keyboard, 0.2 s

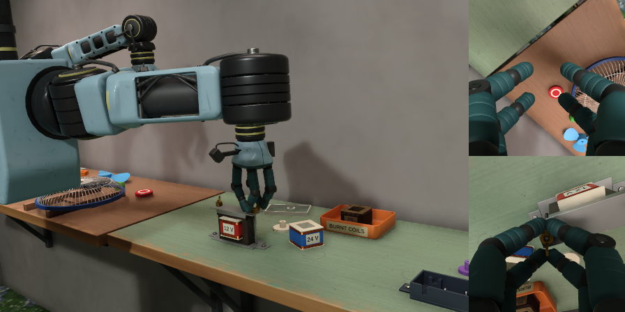R 23 276 940, 0 100 0, -50 0 86, 0, tips 20 -7 130, 19 6 131, -19 6 130, -19 -6 130. L -228 111 1221, 0 100 0, -98 0 -19, 26, tips 19 21 131, 19 -21 131, -19 -21 131, -19 21 131. Base. Camera 367, -1 18 98, 100 6 0

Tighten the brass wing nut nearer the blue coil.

R> e20 thumb 0 1 -1 index 0 -1 -2 middle 0 -1 -1 ring 0 1 -1
